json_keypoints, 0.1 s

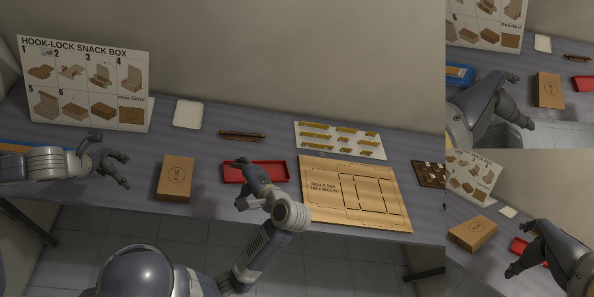R 325 -486 168, 28 26 -92, 96 -12 25, 96, tips 15 -12 123, 24 106 124, 6 107 125, -9 40 66, -21 39 59. L 413 -176 156, -22 -64 -73, -93 -8 35, 96, tips 15 13 123, 24 -106 124, 7 -106 125, -10 -41 66, -21 -39 60. Base. Camera -6 -263 884, 52 -24 -82, -21 -97 15
{"right": {"points": [291.4, -517.2, 278.6, 269.1, -478.9, 152.9, 380.4, -492.6, 182.4], "thumb": [14.9, -12.3, 122.9], "index": [23.5, 105.6, 124.3], "middle": [6.4, 106.6, 125.3], "ring": [-9.5, 40.0, 65.7], "little": [-21.2, 39.3, 59.4]}, "left": {"points": [439.3, -98.4, 243.9, 359.0, -180.2, 176.0, 467.4, -171.1, 135.8], "thumb": [14.9, 12.6, 122.8], "index": [24.0, -105.9, 124.3], "middle": [6.8, -106.2, 125.3], "ring": [-9.8, -40.6, 65.8], "little": [-21.1, -39.0, 59.7]}, "base": [0.0, 0.0, 0.000]}

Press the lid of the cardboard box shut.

{"done": true}
